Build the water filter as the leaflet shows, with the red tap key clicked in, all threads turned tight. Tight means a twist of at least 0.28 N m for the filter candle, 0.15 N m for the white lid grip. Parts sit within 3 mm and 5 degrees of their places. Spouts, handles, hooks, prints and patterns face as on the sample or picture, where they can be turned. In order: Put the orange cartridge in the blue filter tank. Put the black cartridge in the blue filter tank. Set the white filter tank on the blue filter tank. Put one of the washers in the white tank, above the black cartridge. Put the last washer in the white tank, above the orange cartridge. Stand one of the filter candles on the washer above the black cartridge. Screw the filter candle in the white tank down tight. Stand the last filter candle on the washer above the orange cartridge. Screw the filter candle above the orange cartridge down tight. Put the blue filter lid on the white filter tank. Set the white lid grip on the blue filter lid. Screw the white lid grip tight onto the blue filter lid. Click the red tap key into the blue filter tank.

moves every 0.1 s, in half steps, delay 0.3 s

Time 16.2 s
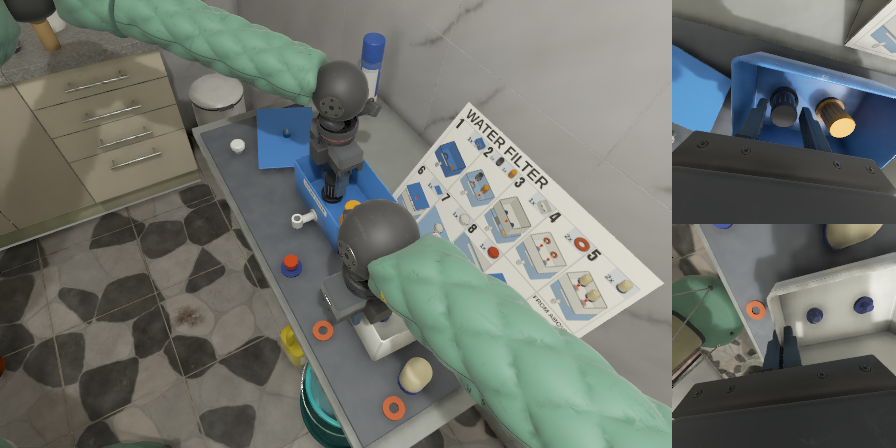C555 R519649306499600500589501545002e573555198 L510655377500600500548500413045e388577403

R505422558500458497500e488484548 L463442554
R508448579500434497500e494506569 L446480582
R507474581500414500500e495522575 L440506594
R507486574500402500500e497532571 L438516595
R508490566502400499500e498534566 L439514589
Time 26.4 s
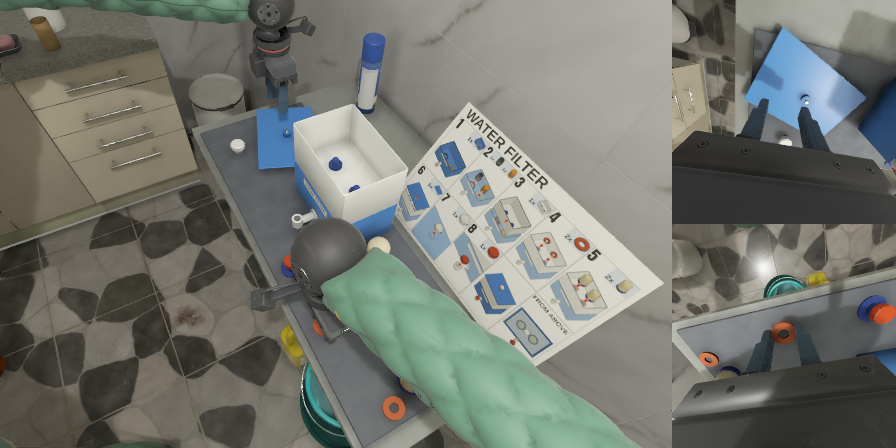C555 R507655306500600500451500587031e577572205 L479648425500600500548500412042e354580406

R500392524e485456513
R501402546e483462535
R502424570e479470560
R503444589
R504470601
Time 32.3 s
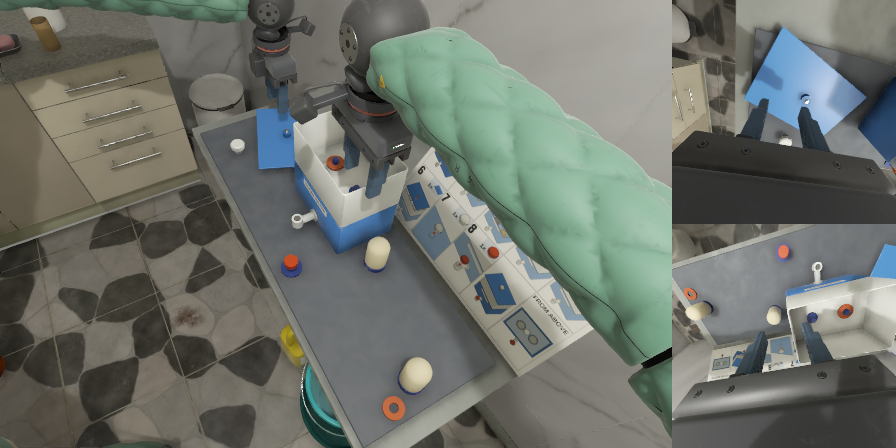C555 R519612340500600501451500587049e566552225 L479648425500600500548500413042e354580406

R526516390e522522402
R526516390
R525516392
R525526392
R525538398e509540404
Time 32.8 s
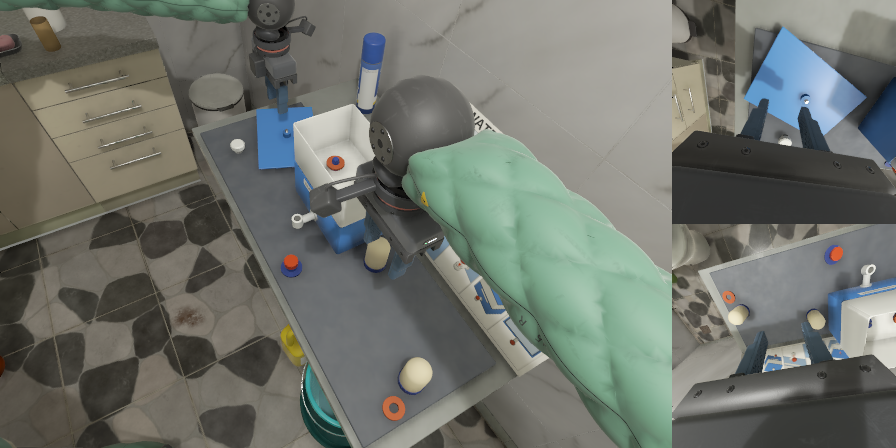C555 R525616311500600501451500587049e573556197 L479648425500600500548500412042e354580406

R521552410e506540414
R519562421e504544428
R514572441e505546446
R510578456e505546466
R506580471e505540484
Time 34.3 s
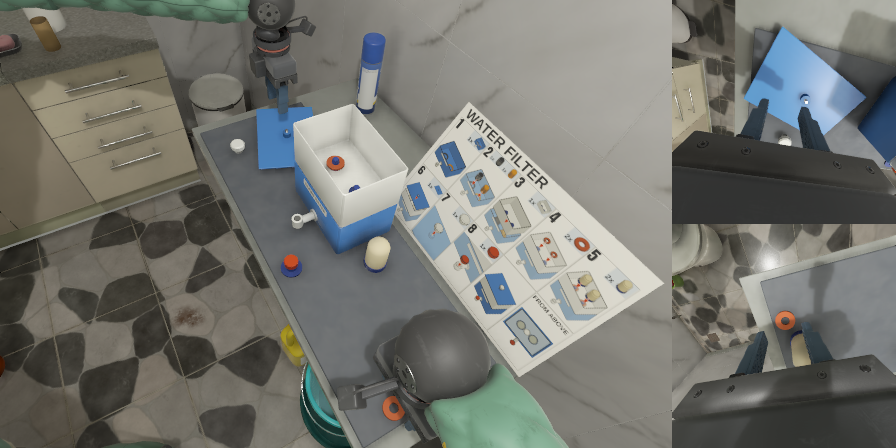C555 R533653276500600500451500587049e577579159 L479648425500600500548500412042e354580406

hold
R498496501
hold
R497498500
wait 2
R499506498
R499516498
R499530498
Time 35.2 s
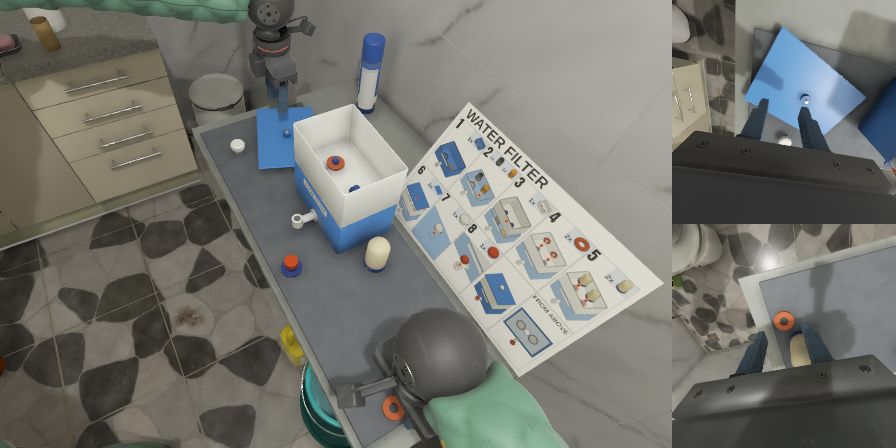C555 R533653277500600500451500587049e577579160 L479648425500600500548500412042e354580406

R499540498e505516514
R499540498e505514514
R499530498
R499518498
R499508498
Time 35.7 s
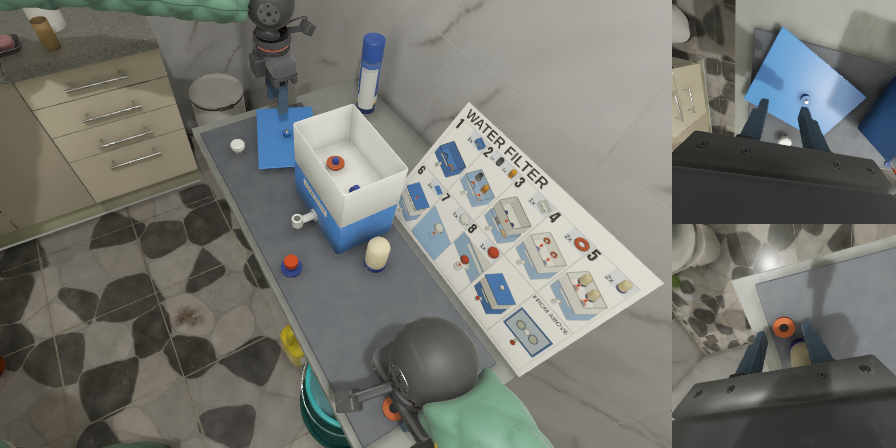C555 R533660277500600500451500587049e577581161 L479648425500600500548500412042e354580406

R499502498
hold
R499498498500500500460
R499498498500500500460
R499498498502500499460
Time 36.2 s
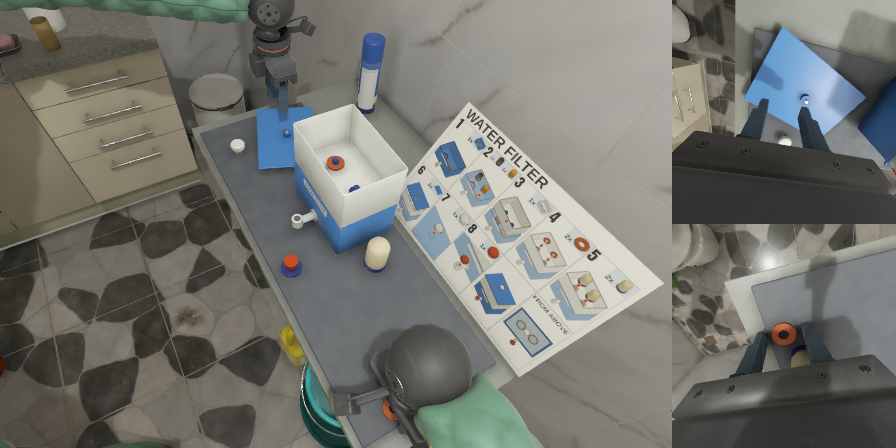C555 R533664277500600500451500587049e578583162 L479648425500600500548500412042e354580406

R499496498502500499468
hold
hold
hold
hold
hold
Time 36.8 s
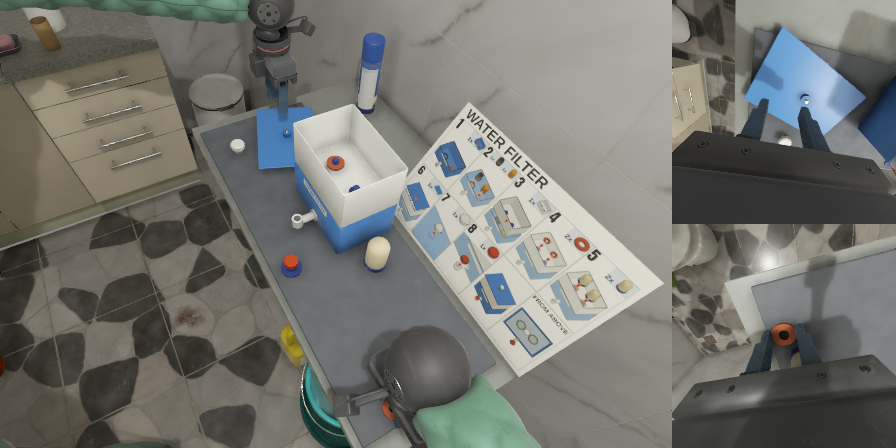C555 R533664277500600500451500587031e578583162 L479648425500600500548500412042e354580406

hold
R499488498
R499474498
R500450500
R500428500e498474497
R499408498e495464496
R497394500e493458500
R495390511e495458514
R494392526e496454532
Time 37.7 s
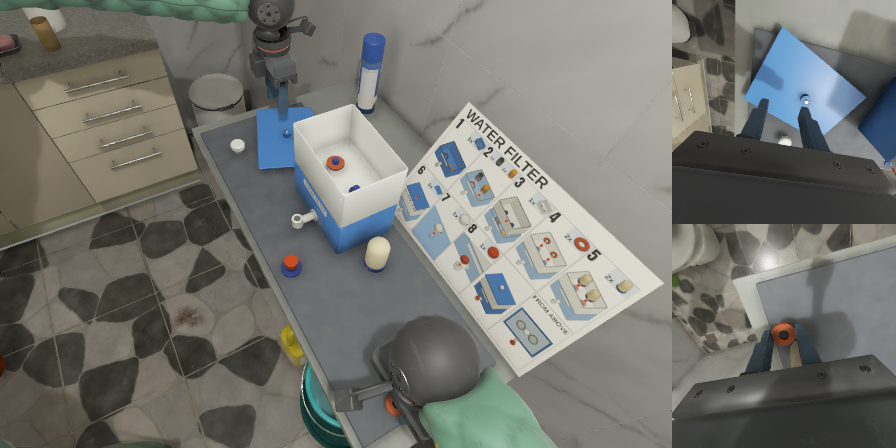C555 R533655277500600501451500587031e577579160 L479648425500600500548500412042e354580406

R492406550e499452560
R486422572e500456584
R482448590e501466603
R480462601e499472614
R480474601e494478618
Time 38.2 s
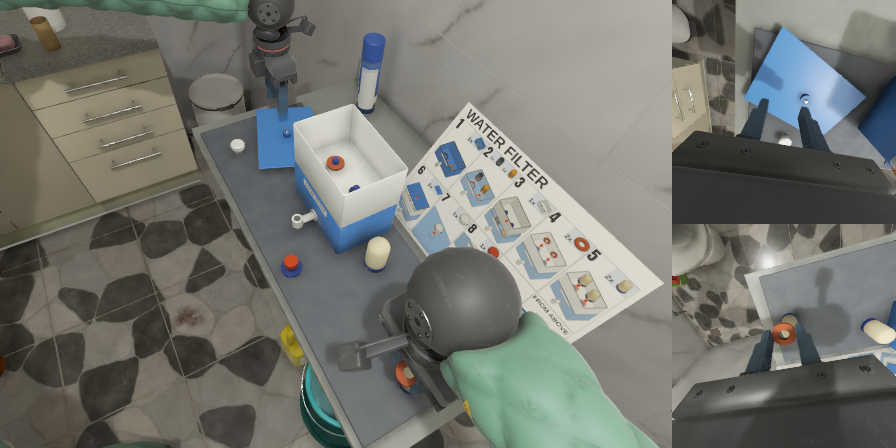C555 R532628283500600501451500587031e575567164 L479648425500600500548500413042e354580406

R478478603e490482616
R479478604e486488617
R481478606e482488615
R481478606e478492613
R481478606e474494610
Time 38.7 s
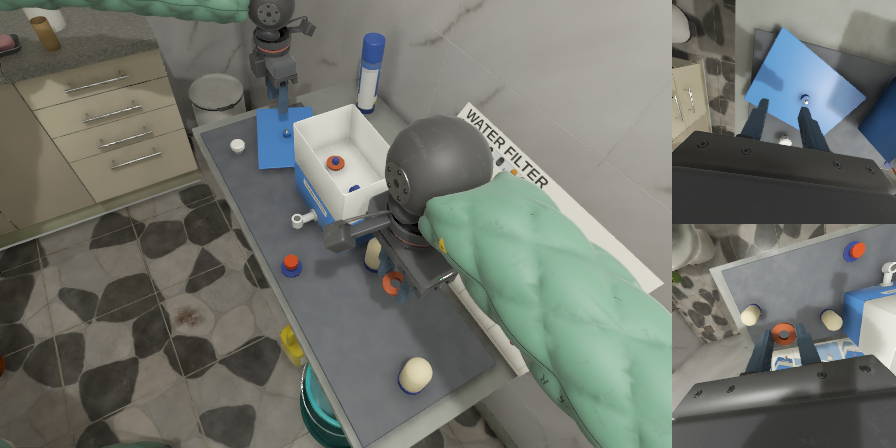C555 R528619309500600500451500587031e574558191 L479648425500600500548500412042e354580406

R481478603e472498607
R481480603e467500608
R482492600e465506605
R482508597e464516603
R486534572e475528580
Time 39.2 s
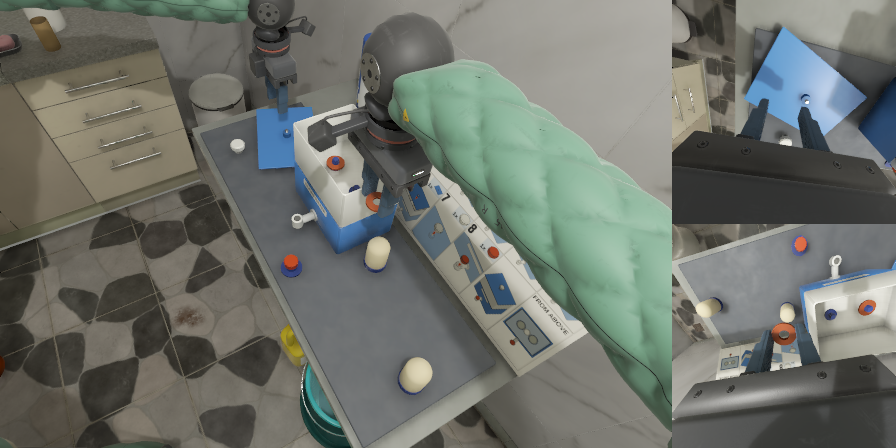C555 R523614337500600500451500587031e568554219 L479648425500600500548500413042e354580406

R491554546e486540559
R498554521e496538535
R500542507e499532523
R499522498e499522516
R498510497
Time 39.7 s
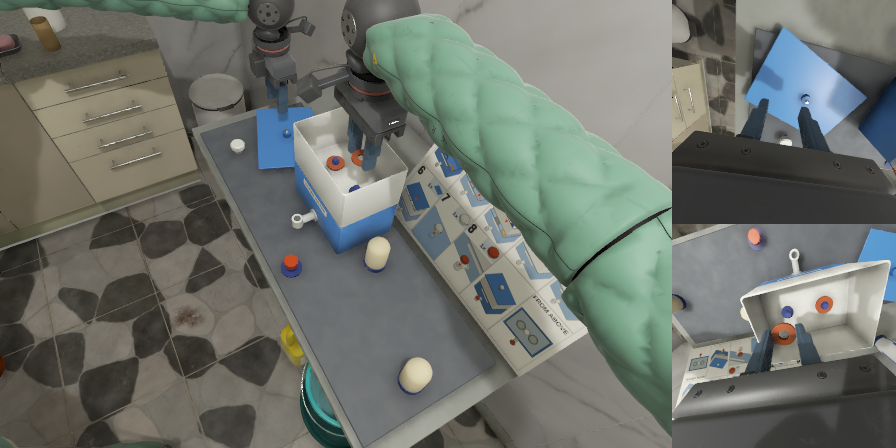C555 R519619359500600500451500587031e562557240 L479648425500600500548500412042e354580406

hold
R500498497
hold
hold
R500498497
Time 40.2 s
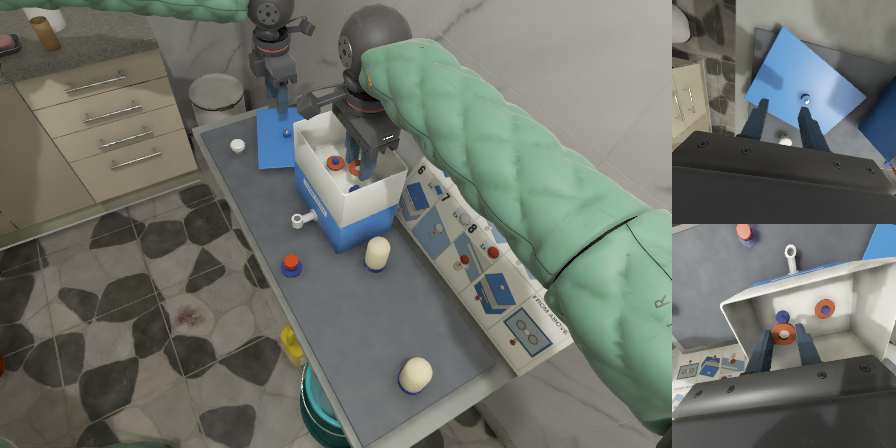C555 R519626361500600500451500587031e562560242 L479648425500600500548500413042e354580406

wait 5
R499496496
hold
hold
hold
R500508497
R499520496
R501536494498498501500
R499542496
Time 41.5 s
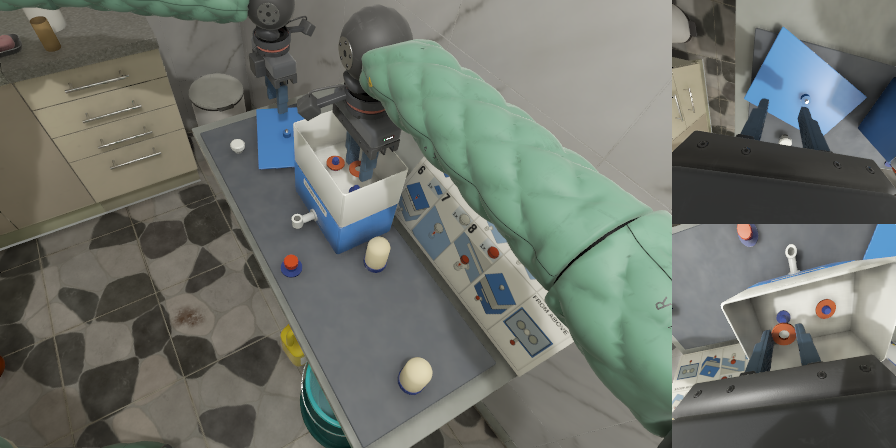C555 R519626361500600500451500587031e562560241 L479648425500600500548500412042e354580406

R499538496
R498526497
R500518497
R500516497
R500512497
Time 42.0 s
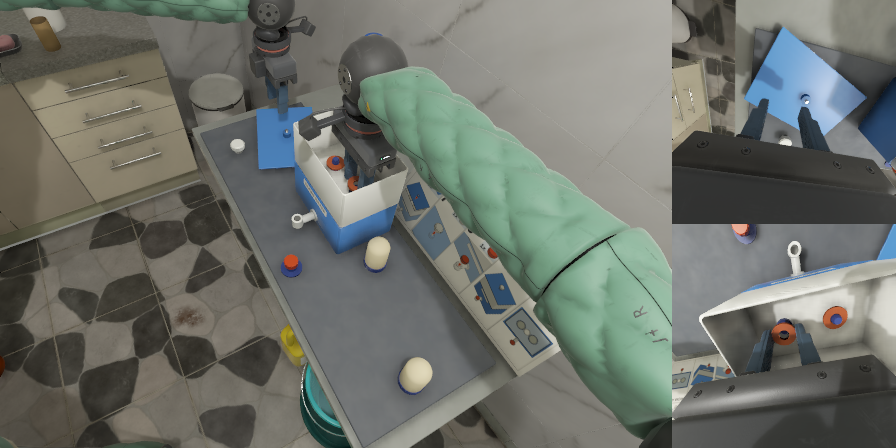C555 R519635360500600499451500587031e563565242 L479648425500600500548500412042e354580406

R498506497
R498502497
hold
hold
hold
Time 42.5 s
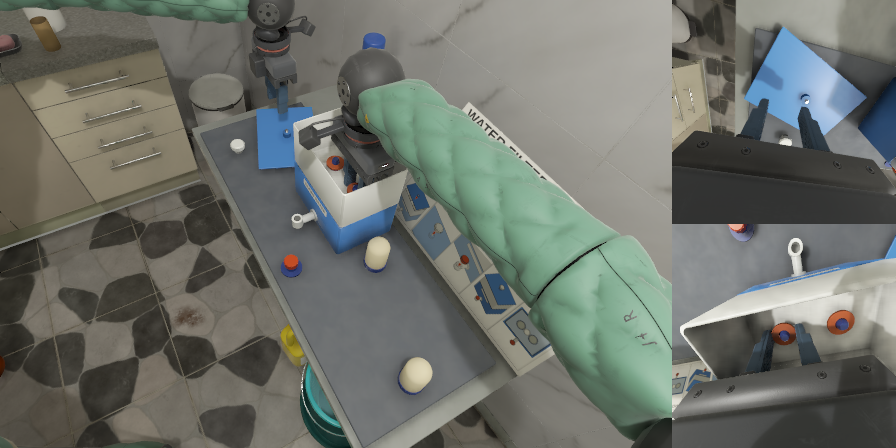C555 R519639360500600500451500587031e564567242 L479648425500600500548500412042e354580406

R500496497501500502510
hold
hold
hold
R499492498e494500512
R499482498
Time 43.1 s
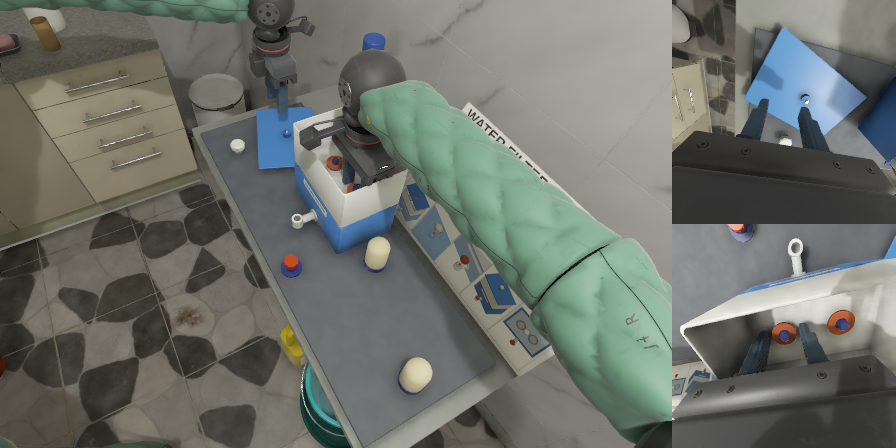C555 R519639360499600500451500587041e564567242 L479648425500600500548500412042e354580406

R499462498
R500440497
R502416496
R502400493
R509400481500490497522e493462490
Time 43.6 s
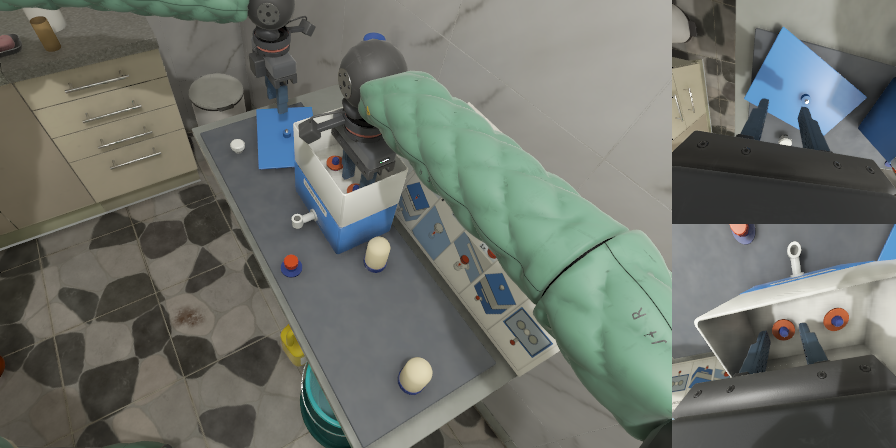C555 R519635360499600500450500587041e563565242 L479648425500600500548500412042e354580406

R517414463504470495500e505470469
R525440450507444492500e517490453
R528470450510420490500e527516448
R525490457513406491500e531532450
R522500459514402492500e534542445
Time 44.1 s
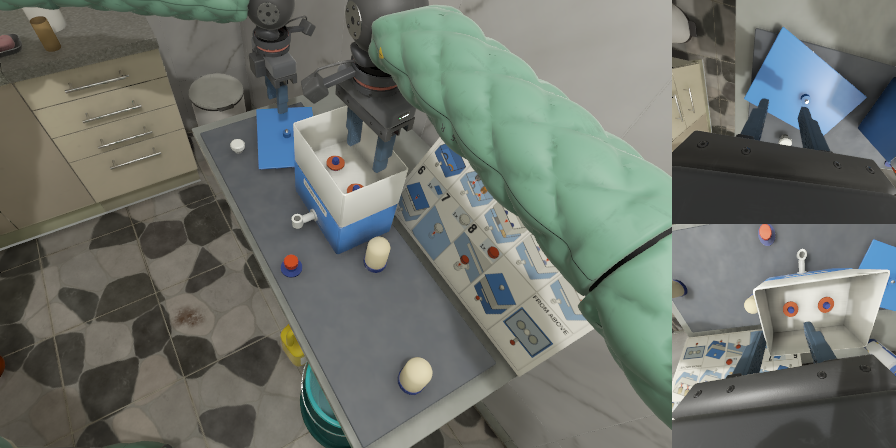C555 R521612355502600502438500579063e563554236 L479648425500600500548500412042e354579406

R521516455512414496500e535552442
R522540452509438499500e532556445
R518562460506464498500
R508578477
R501584492500496500500
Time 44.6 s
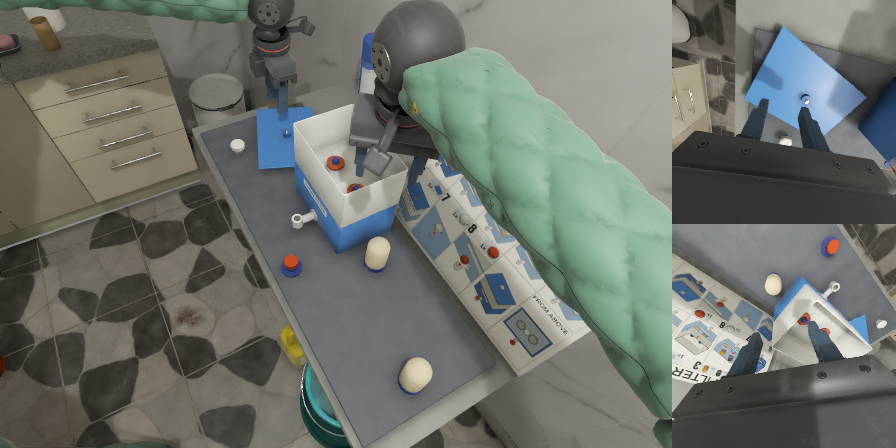C555 R527612344502599515401500512063e571560219 L479648425500600500548500413042e354580406

R500584497
R500574497e505540511
R499558496e503528510
R500532497
R500518497
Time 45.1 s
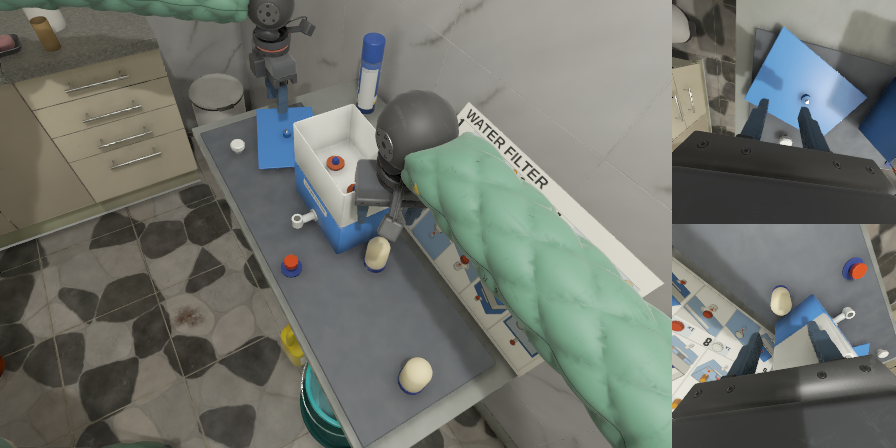C555 R529633340500599517400500501063e575573213 L479648425500600500548500413042e354580406

R500506497
hold
hold
hold
R500508497
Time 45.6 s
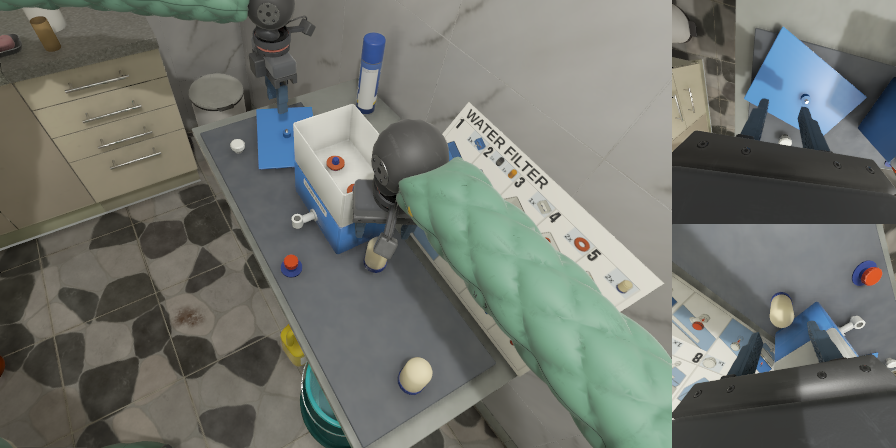C555 R529641340500599517400500501063e576576213 L479648425500600500548500412042e354580406

R500520497
R502536496
R502546496501502502500
R500550497
R500548497
R499542498
R499536498
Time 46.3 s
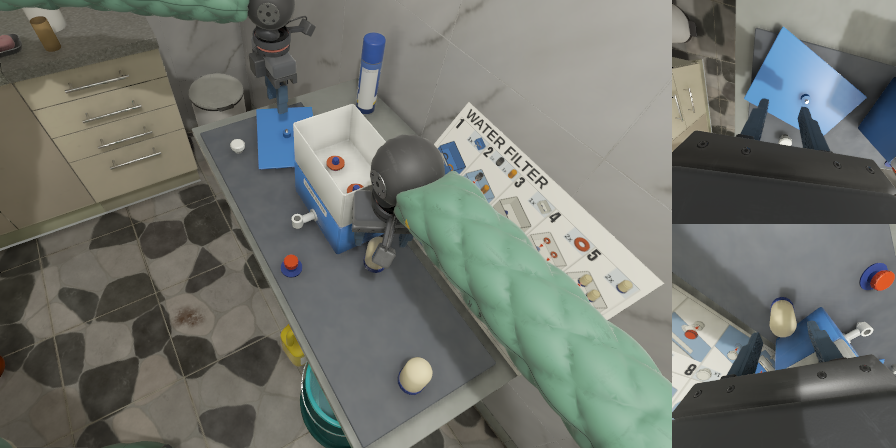C555 R530648339500599517400500501063e576580213 L479648425500600500548500412042e354580406

R500524497
R500512497
hold
hold
R499496498502500499460
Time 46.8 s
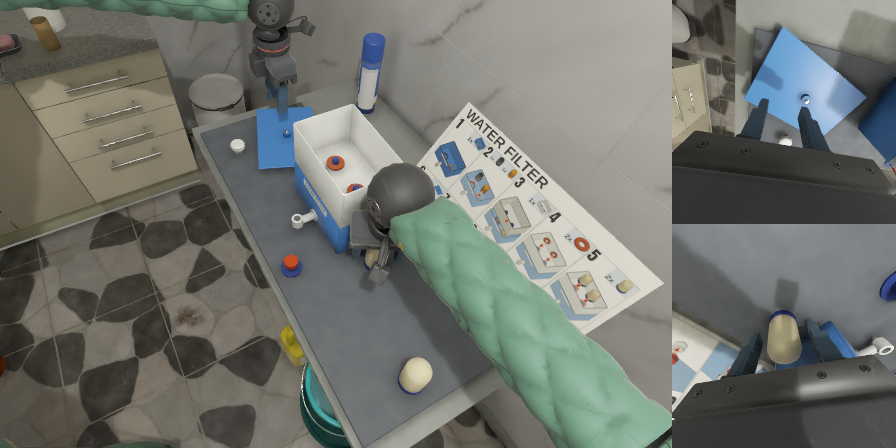C555 R530659339500599517400499502063e577586214 L479648425500600500548500412042e354580406

R500496497502500499460
R500496497500500500460
R500496497500500500460
R499498498500500500490
R499498498500500500490
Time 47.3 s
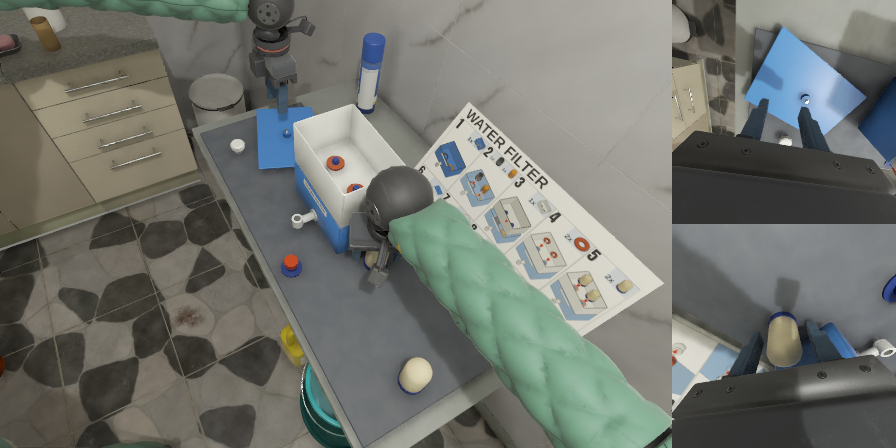C555 R530660339500598518400500502051e577587214 L479648425500600500548500412042e354580406

R499498498500500500490
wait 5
R500486497e497496510
R500472497e498490507
R499446498e498480501
R498424497e497474502
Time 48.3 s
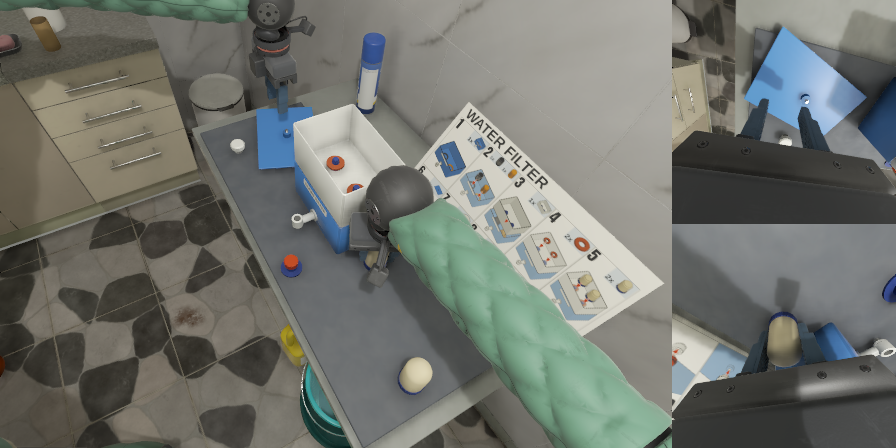C555 R530660339500598517400500502038e577587214 L479648425500600500548500412042e354580406

R500404497500502500500e494462505
R500392497500504500500e492454503
R500384497500504500500e491452504
R499382498500504500500e491456504
R497388502500504500500e488458511
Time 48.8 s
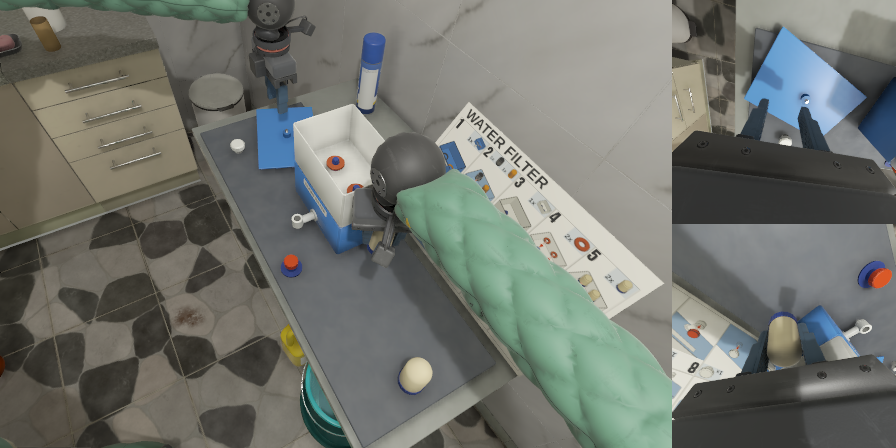C555 R530643339500598517400500503038e576579213 L479648425500600500548500412042e354580406

R494388512500506500500e485456521
R482400530500506500500e479458543
R471416551500506500500e472464567
R458444575e464474590
R452472590500504500500e461490605
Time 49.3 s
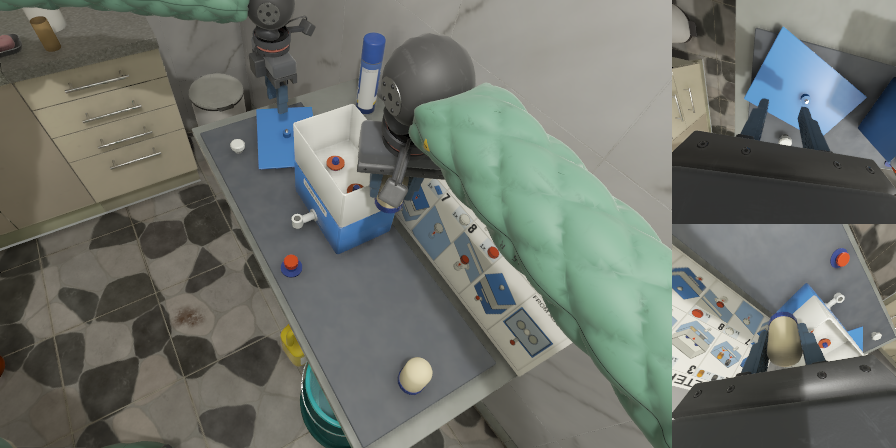C555 R529613341501598517400500507038e573565213 L479648425500600500548500413042e354580406

R450496594502504499500e457500608
R451504593503504500500e455504605
R451514585
R460522571502502499500
R474530546
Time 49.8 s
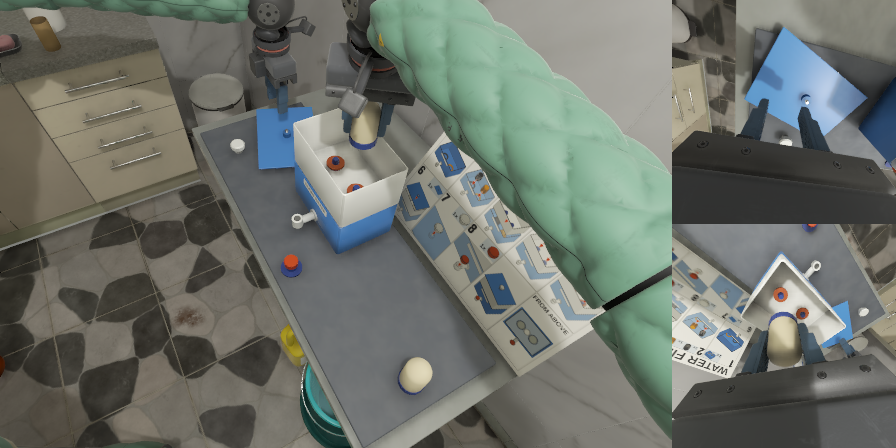C555 R519604361502599517401500511038e565557234 L479648426500600500548500413042e354580406

R488530521
R498520504
R500508497
hold
hold
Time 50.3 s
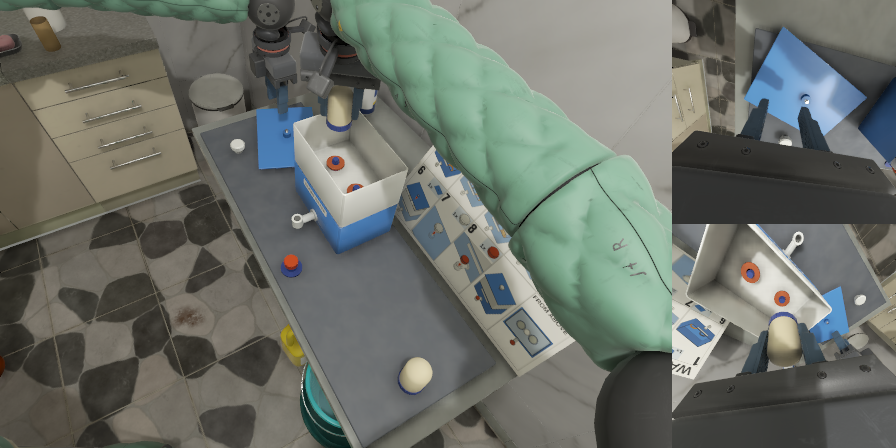C555 R510612377502599517401500512038e557560250 L479648425500600500548500412042e354580406

hold
hold
hold
R500506497
R499516496
R499534496
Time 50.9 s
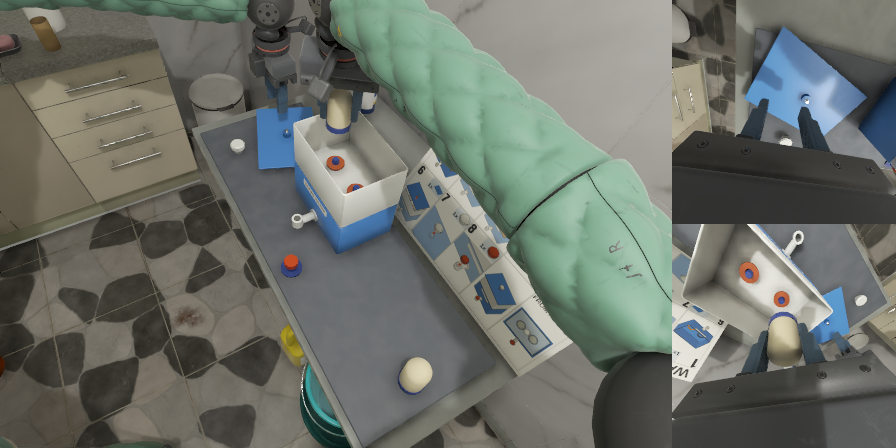C555 R510613377502598517401500512038e557560250 L479648425500600500548500413042e354580406

R500546497
R500554497501500502500
R500554497e502534513
R499546496
R498528497
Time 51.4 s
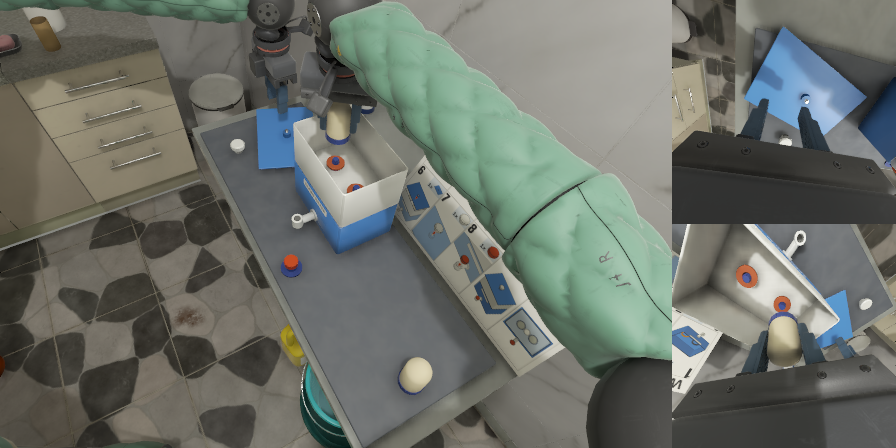C555 R510620377502599517401500512038e558564251 L479648425500600500548500412042e354580406

R498520497
R500514497
R500508497
R500502497
hold
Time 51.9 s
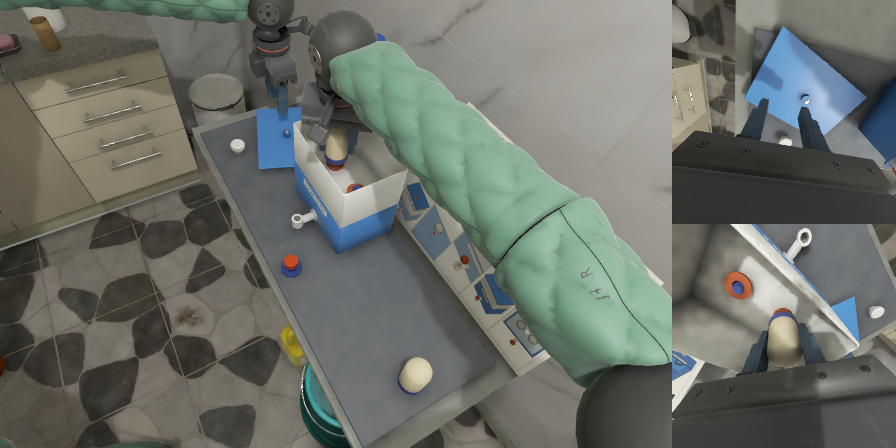C555 R510631377502598518401500512038e560569251 L479648425500600500548500412042e354579406

hold
R500504497500542500500
R503504498500586500500
R503504498500606500500e475480530
R502504496500608500500
R502504496500614500500
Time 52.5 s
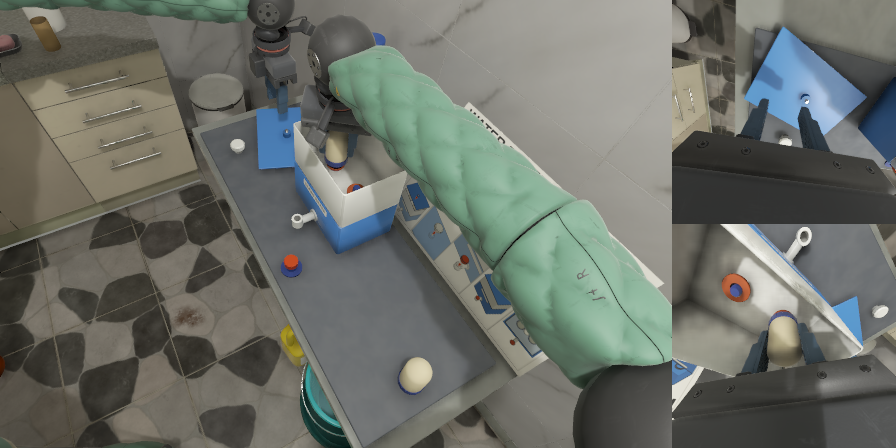C555 R510632377504598517402500522038e559569252 L479648425500600500548500413042e354579406

R502504496500616500500e468488538
R502504496500618500500
R502504493500618500500
R501504494500618500500e473498534
R501504494500618500500
